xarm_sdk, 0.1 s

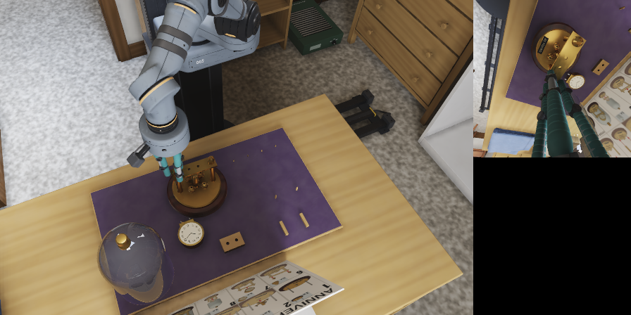R 490 -221 143, 0 0 -100, 36 93 0, 25. Base. Camera 1005 -293 975, -49 23 -84, 41 91 0
arm.set_servo_cartesian([490.0, -221.3, 142.7, 180.0, -0.3, 159.1])
arm.set_gripper_position(169)
base.move(0.0, 0.0, 0.0)

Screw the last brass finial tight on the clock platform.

arm.set_servo_cartesian([489.9, -221.5, 142.9, 179.3, -0.2, 185.6])
